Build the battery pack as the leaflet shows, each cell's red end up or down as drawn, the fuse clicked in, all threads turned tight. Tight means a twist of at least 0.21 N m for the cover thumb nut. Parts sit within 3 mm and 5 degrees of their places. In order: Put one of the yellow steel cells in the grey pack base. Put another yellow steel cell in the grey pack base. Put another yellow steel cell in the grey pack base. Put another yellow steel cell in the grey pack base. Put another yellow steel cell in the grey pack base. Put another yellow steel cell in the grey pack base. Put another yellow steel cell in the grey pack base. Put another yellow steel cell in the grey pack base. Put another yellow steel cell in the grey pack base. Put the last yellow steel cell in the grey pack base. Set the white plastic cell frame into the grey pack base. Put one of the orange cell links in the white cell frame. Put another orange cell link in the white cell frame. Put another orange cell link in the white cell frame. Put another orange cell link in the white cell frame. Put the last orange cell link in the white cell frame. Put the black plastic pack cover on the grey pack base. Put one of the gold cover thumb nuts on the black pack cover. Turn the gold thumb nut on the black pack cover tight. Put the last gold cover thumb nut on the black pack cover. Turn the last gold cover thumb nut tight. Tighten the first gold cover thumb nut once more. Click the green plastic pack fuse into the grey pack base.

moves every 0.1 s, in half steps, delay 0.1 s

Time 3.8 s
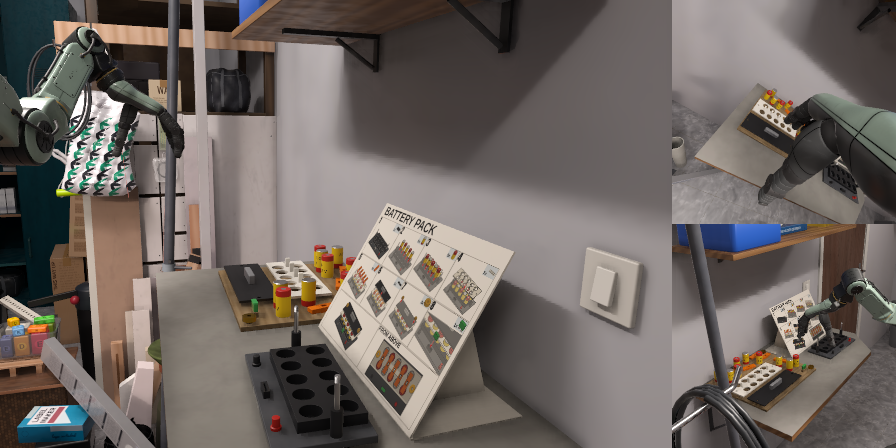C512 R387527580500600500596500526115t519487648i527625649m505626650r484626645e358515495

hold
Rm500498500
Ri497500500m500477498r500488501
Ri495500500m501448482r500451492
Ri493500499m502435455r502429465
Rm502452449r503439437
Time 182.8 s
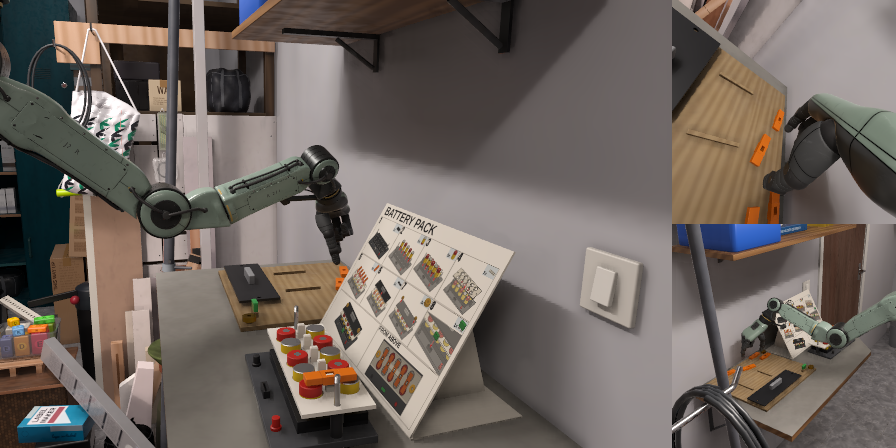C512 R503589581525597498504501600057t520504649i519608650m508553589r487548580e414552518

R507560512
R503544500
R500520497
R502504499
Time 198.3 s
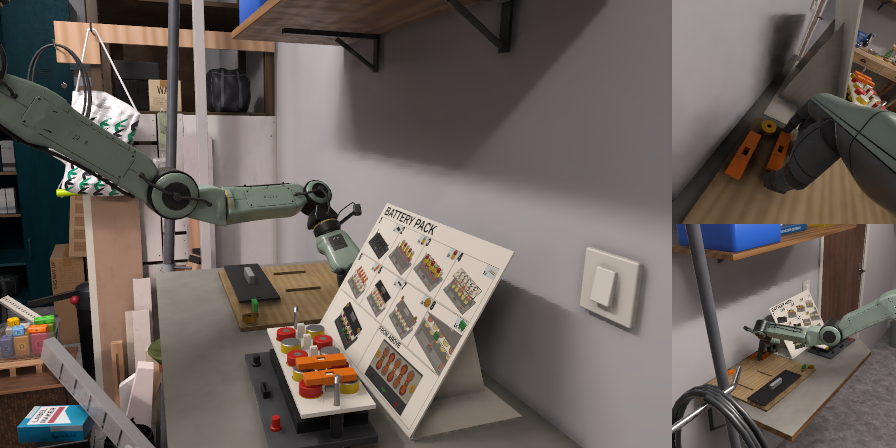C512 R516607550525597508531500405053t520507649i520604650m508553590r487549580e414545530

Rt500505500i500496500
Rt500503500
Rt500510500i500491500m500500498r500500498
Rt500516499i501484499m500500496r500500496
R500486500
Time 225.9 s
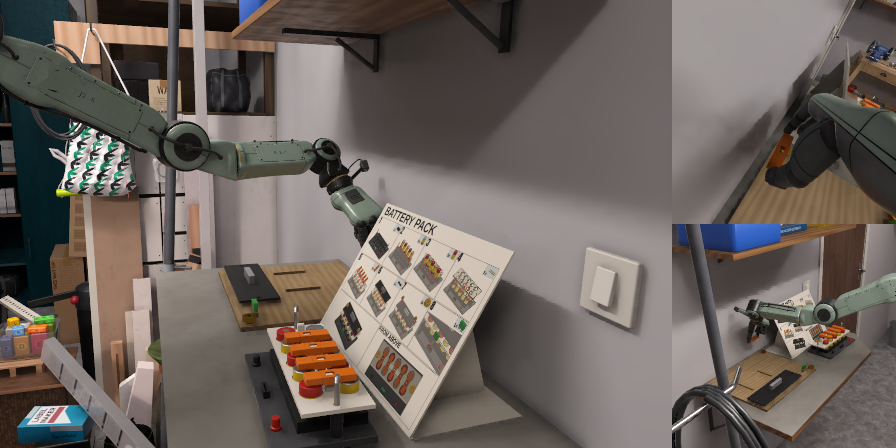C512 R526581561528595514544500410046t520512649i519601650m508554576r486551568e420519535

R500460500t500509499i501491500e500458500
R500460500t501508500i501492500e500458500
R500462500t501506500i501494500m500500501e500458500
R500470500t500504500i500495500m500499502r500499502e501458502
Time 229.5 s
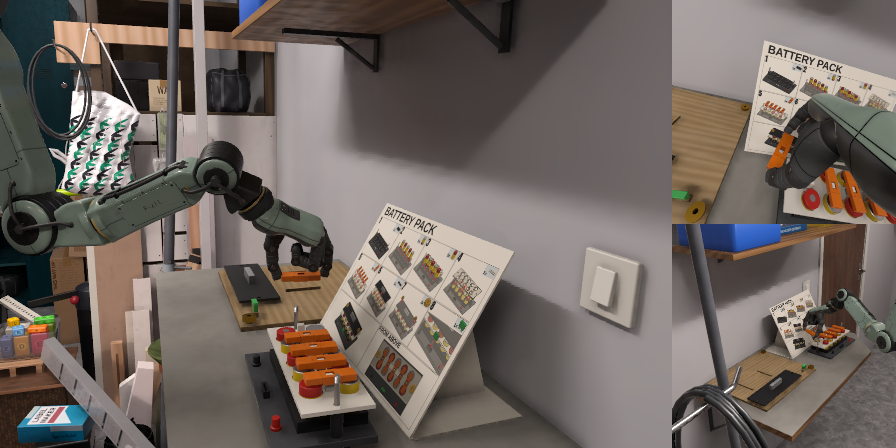C512 R484576495501594534599495510046t519512649i519601650m508552581r486550571e372552484

R505518418494468505500
R504526424494470505500
R503536445495478504500
R502546470497488502500
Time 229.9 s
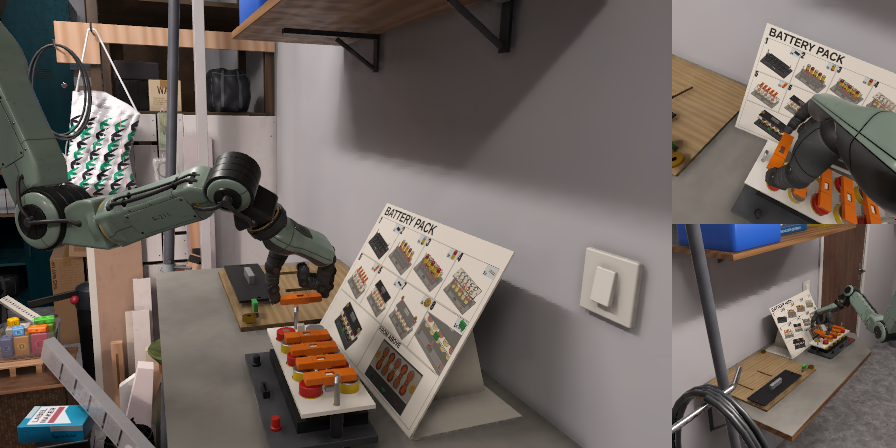C512 R485581478490595530594499533046t519512649i519601650m508552581r486550571e383547475

R501536492
R499514498499500498500
hold
hold
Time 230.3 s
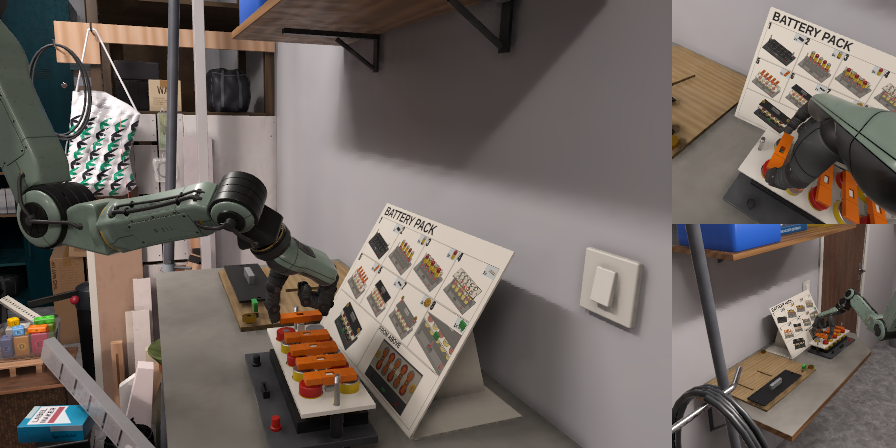C512 R485587475489595529593499537046t519512649i519601650m508552581r486550571e385546473

hold
hold
hold
R502502503498502501500
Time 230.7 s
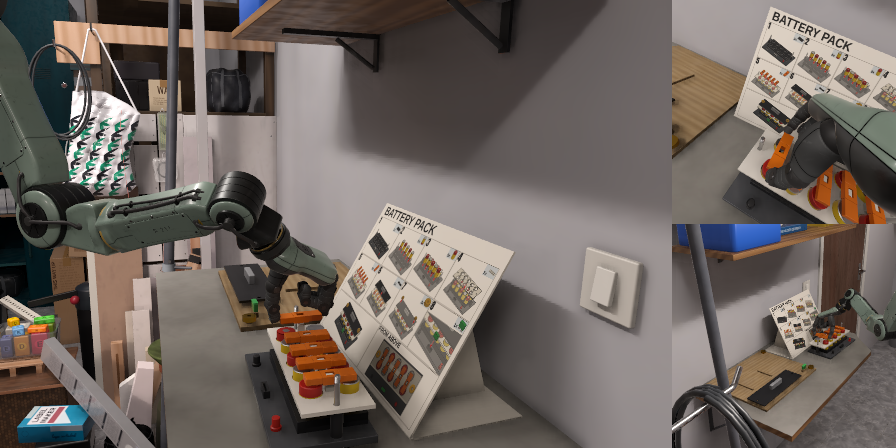C512 R485587475489595529593499536046t519512649i519601650m508552581r486550571e385546473

R504506505497502502500
R502508503
R501506502
R500506500
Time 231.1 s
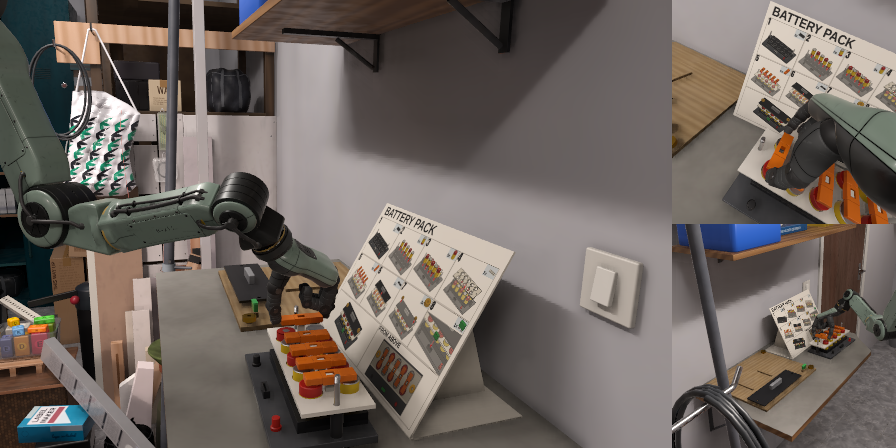C512 R485588476488595528593501536046t519512649i519601650m508552581r486550571e385546474

R498506501
R498506501
R500508500
R500508500
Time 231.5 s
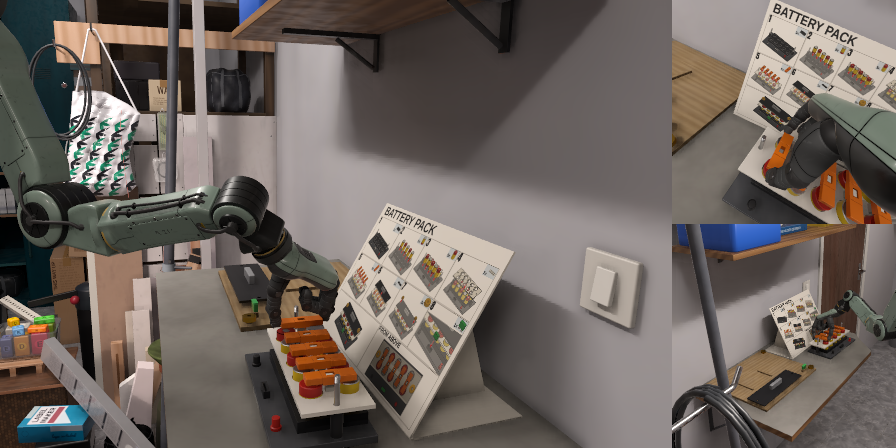C512 R485590476488595528593501536046t519512649i519601650m508552581r486550571e385546474

R500508500
hold
hold
hold
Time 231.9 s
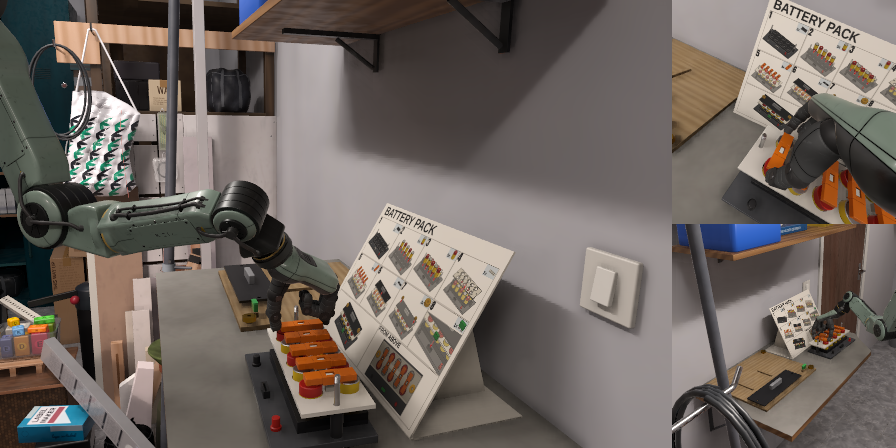C512 R485591476488595528593501536046t519512649i519601650m508552581r486550571e385546474

Rt500503500i501497500
Rt500499500i500499500
Ri500501500
Rt500499500
Rt500499500i500502500
hold
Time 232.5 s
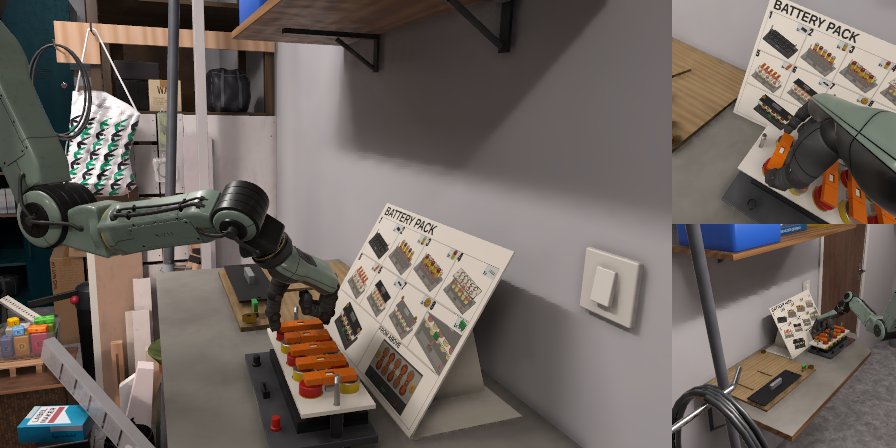C512 R485591476489595528593501536048t519510649i519602650m508552581r486550571e385546474

Rt500495500i500505500
Rt500492500i500507500m500500504r500499504
Rt500492500i500508500m500500506r500499506
Rm500500507r500499507
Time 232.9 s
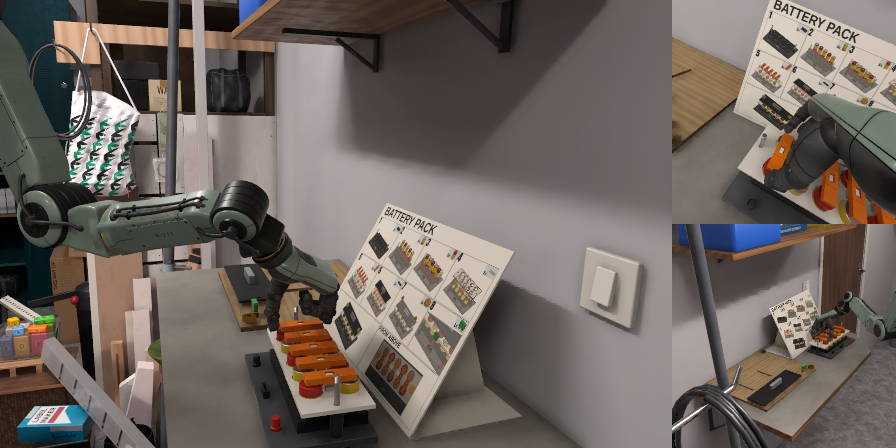C512 R485591476489595528593501536055t519506649i519607650m508552581r486549572e385546474

Rm500500505
hold
R498486507499498498500r500500501
R493462518497494500500m500500501
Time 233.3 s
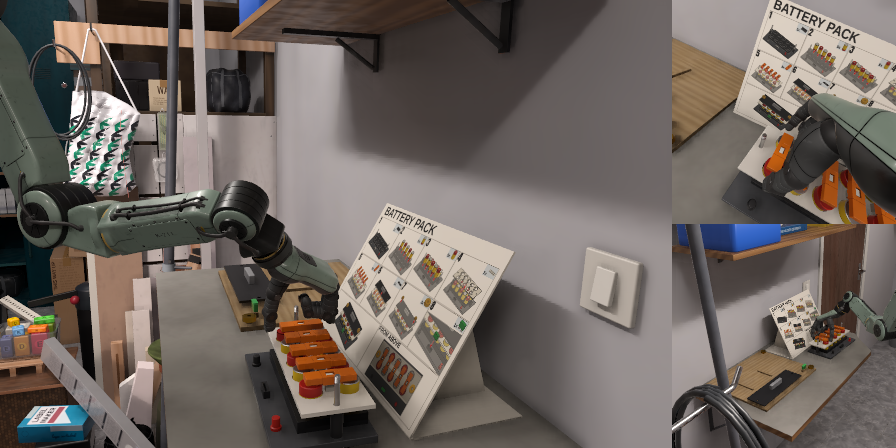C512 R485591476489595528593501536062t519501649i519612650m508552589r486548579e385546474

R485456539496484498500
R476474567492474496500
R471492583492468496500
R470498589492466496500
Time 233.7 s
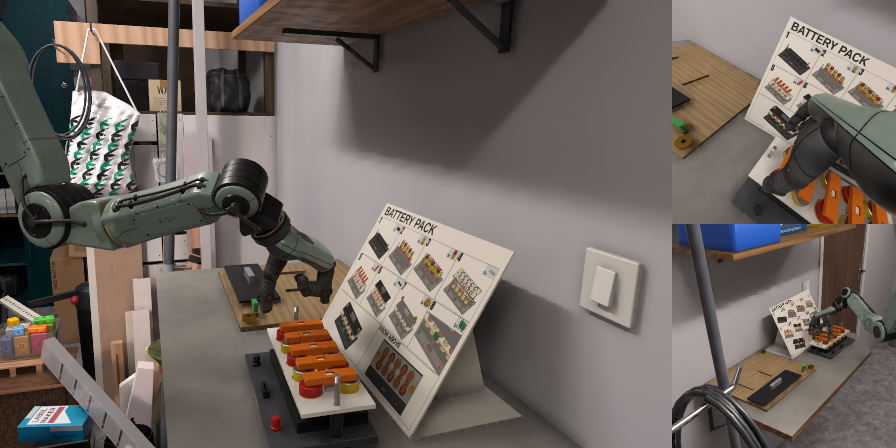C512 R482584484488597522589501546062t519501649i519612650m508552590r486548579e384547477

R470500589492464493500
R469502587492464493500
R469502584494466492500
R469502584495466494500
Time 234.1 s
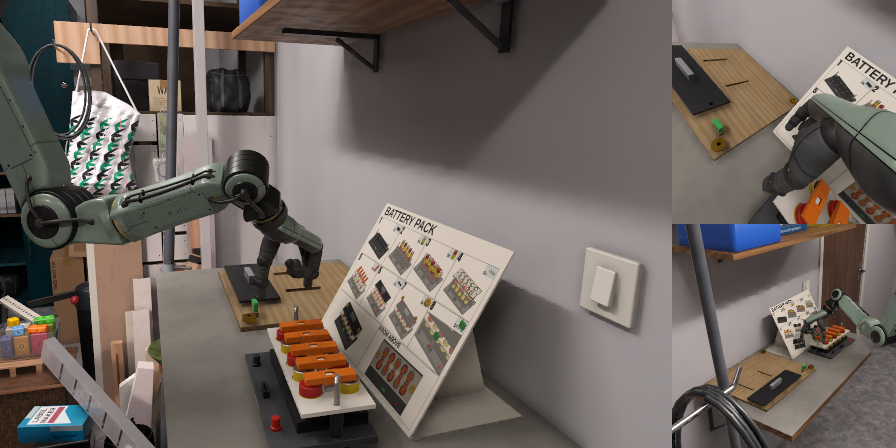C512 R475584503488599512573501568062t519501649i519612650m508552590r486548579e381549484

R469502587495466494500
R469500587495466491500
R468500586495466491500
R468502586497466492500
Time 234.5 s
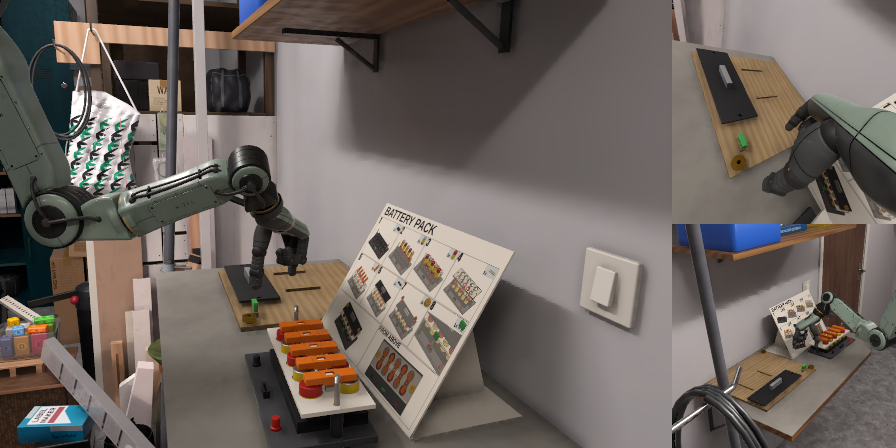C512 R469585522492600504553501585062t519501649i519612650m508552590r486548579e378550490

R468502586498466491500
R468502586498466491500
R468500583500466490500
R468500583500466490500
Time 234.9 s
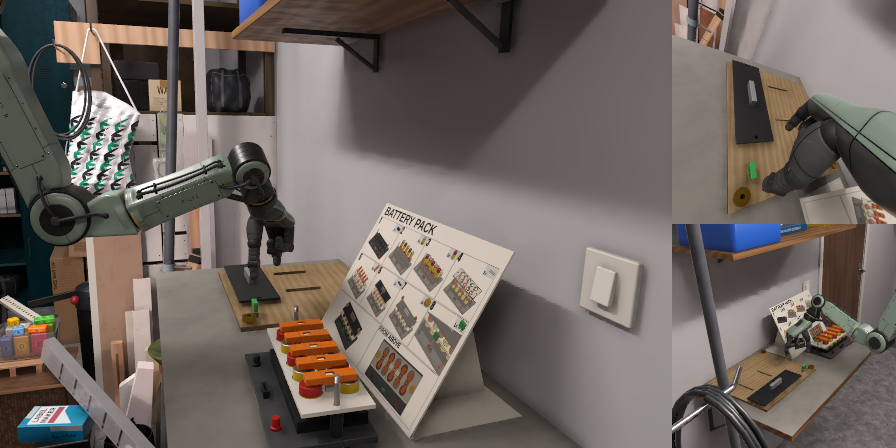C512 R462585541498600499530501596062t519501649i519612650m508552590r486548579e377550495

R466502584500466490500
R469502584500466490500
R468500583501466489500
R468500583503466490500
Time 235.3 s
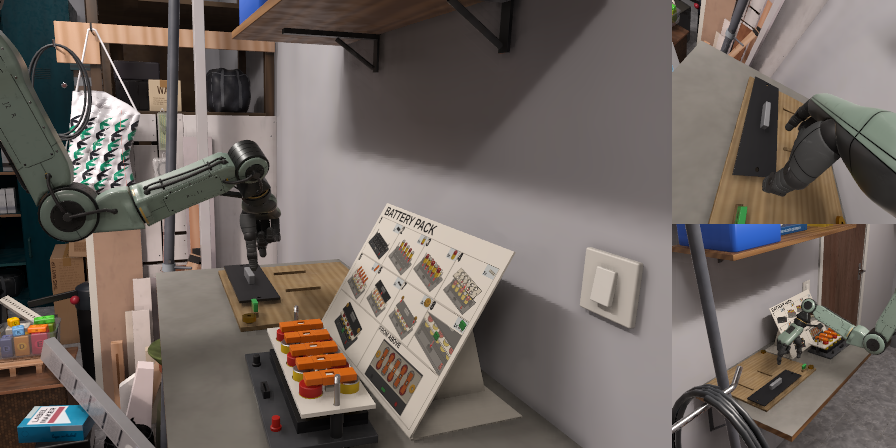C512 R455585559507600499503501600062t519501649i519612650m508552590r486548579e377549501

R468504583503466490500
R470508582504466489500
R475520565504472492500
R485540539504484495500
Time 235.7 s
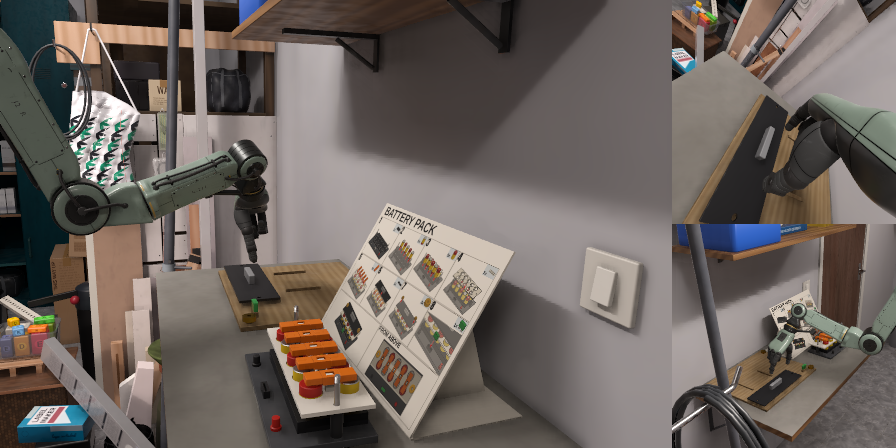C512 R448586578515599503477501597062t519501649i519612650m508552590r486548579e378548508

R492542516503494498500
R497522502
hold
R502500499500500500500
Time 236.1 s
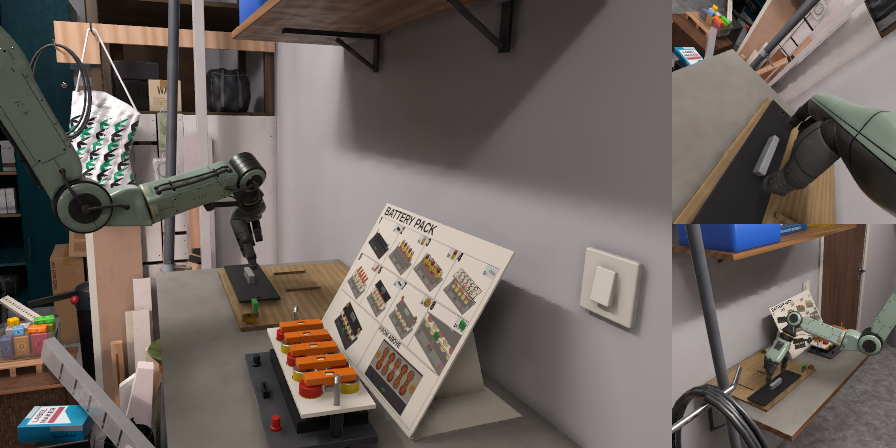C512 R446593584517598505470500595062t519501649i519612650m508552590r486548579e378548509

hold
hold
hold
R500518500
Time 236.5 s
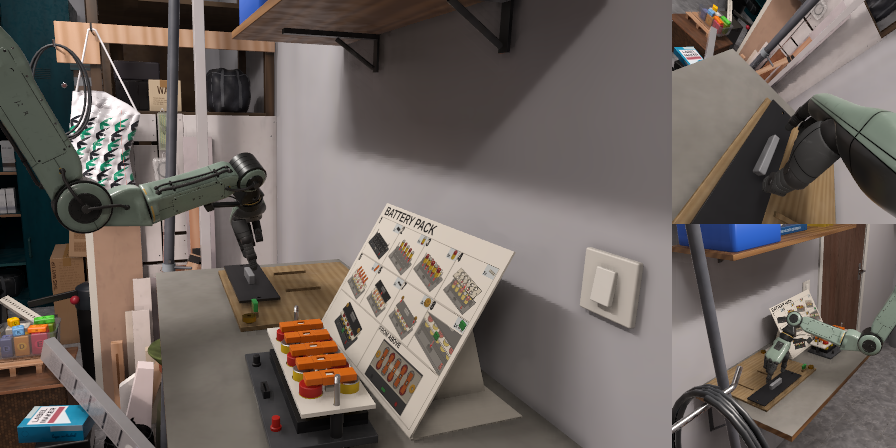C512 R446593584517598505470500595062t519501649i519612650m508552590r486548579e378548509

R500536500
R500542500
R500536500
R500524500
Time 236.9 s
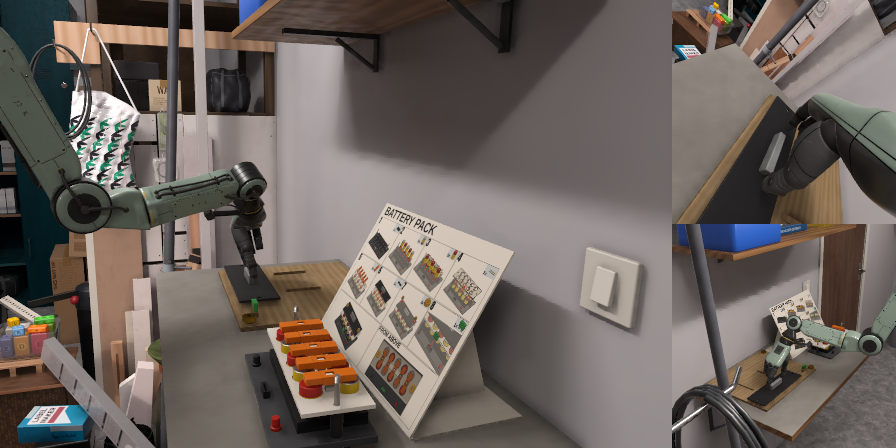C512 R446600584517598505470500595062t519501649i519612650m508552590r486548579e378548509

R500512500
R500504500
hold
hold
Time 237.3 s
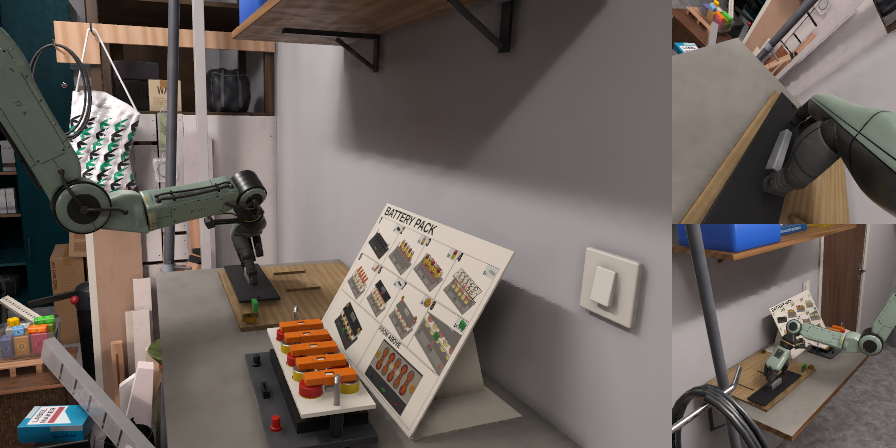C512 R447603584517598505470500595062t519501649i519612650m508552590r486548579e377548509

Rt500503500i500496500
Rt500505500i500494500
hold
Rt500505500i500494500
Rt500505500
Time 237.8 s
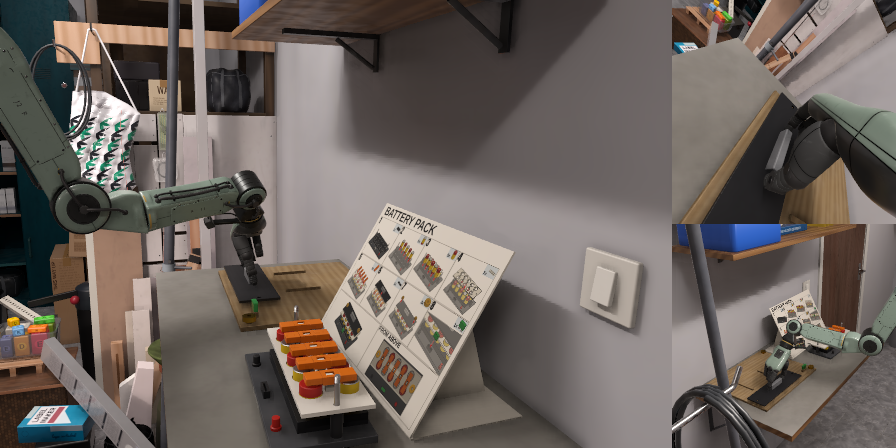C512 R447603584517598505470500595055t519505649i519606650m508552590r486548579e377548509

hold
Rt501504500i501494500m500500499
Rt501511500i501487500m500500496r500501497
Rt501516500i502482500r500500496
Rt500513500i501486500m500500496
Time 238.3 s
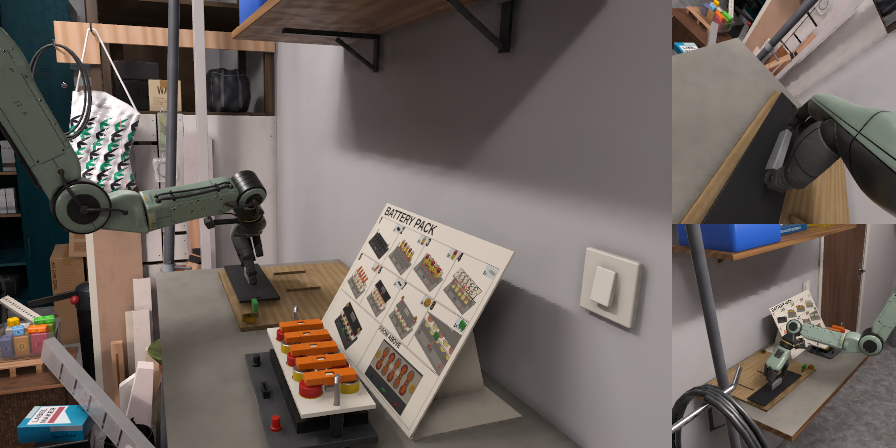C512 R447603584517598505470500595050t520508649i520603650m508552587r486549578e377548509

R500484500m500500496r500500497
R500458500t500511500i501489500m500500496r500500497
R504432495t500510500m500500496r500501497
R508418484i500490500m500500496r500501497
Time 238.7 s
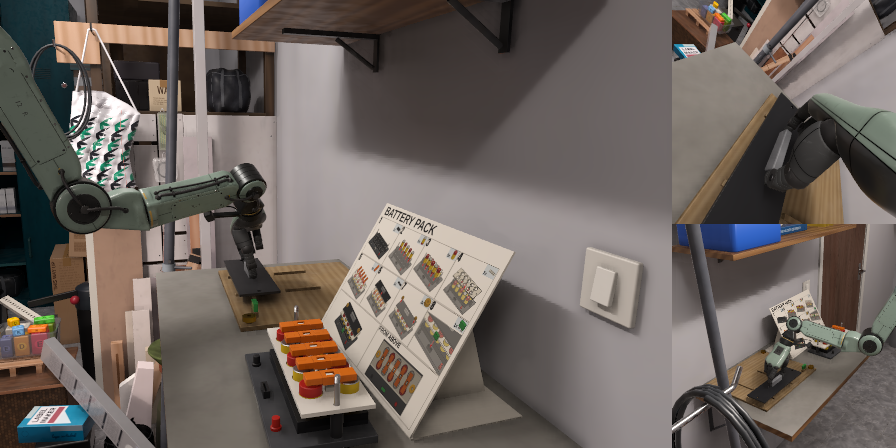C512 R447597584517598505470500595050t520508649i520602650m508552582r486549574e377548509

R518420468t500509500m500500496r500501497
R530434447i500491500m500500496r500501497
R541454428i501490500m500501497r500501497
R548472415
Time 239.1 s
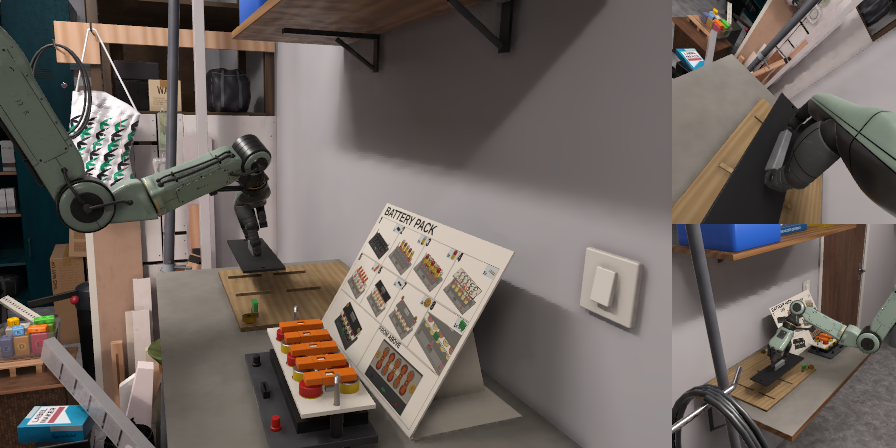C512 R451582575517598506470500595050t520508649i519602650m508552577r486550570e381547508

R550486408t500510500m500501499r500501498
R549492406498502501500
R549494406
R546492406
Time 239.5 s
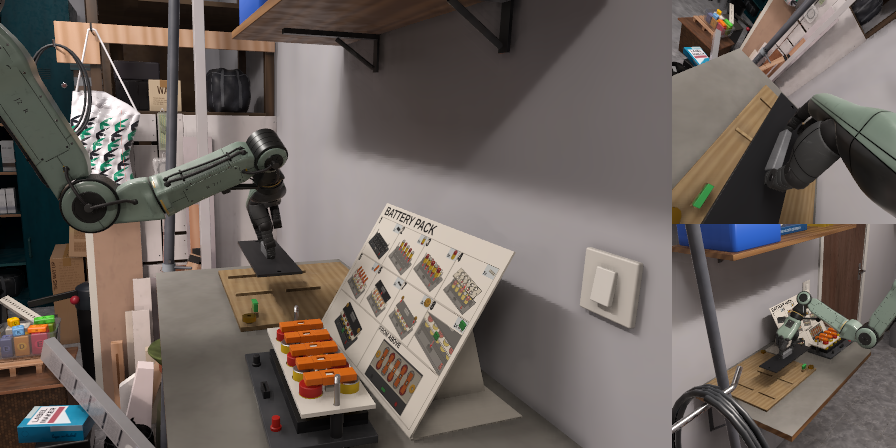C512 R462579555517598506470500596051t520508649i519602650m508554576r486551568e386546502

R545492405
R542494404
R542492404498502501500
R539492404
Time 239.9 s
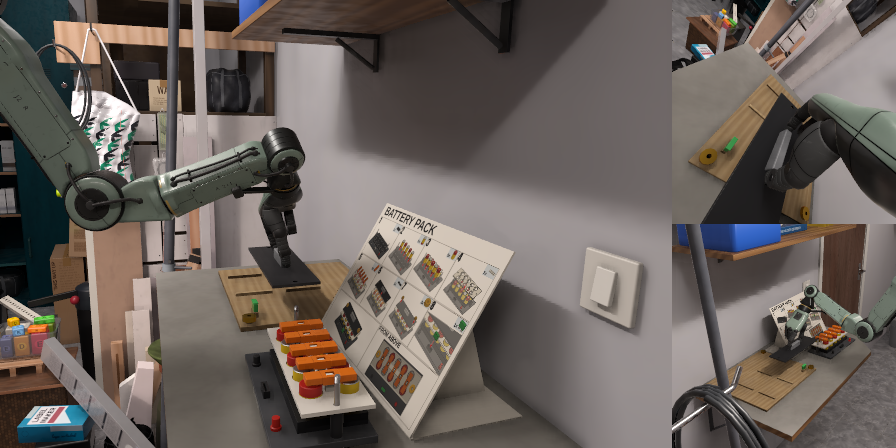C512 R472577534517598506471499596051t520508649i520602650m508554576r486551567e393543495

R538492402
R535494402
R532492401499502498500
R528492400
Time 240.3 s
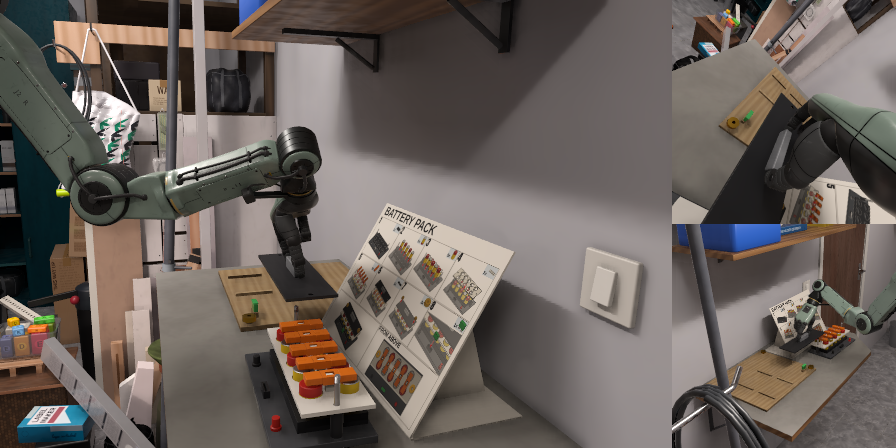C512 R480576512516599506471499596051t520508649i520602650m508554576r486551567e400539487

R523492399
R521492400
R520492398
R519492397497502500500
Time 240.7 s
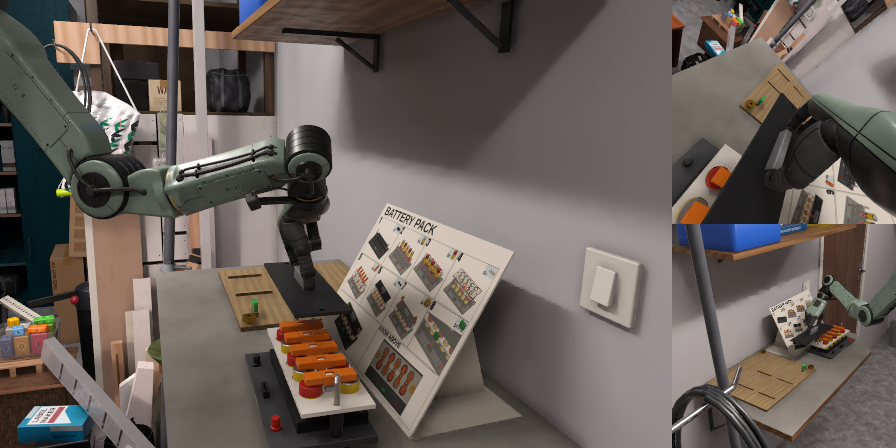C512 R485575490517598506472499596051t520508649i520602650m508554576r486551567e406534477

R516492397
R514492398
R513494399
R514500401500502500500
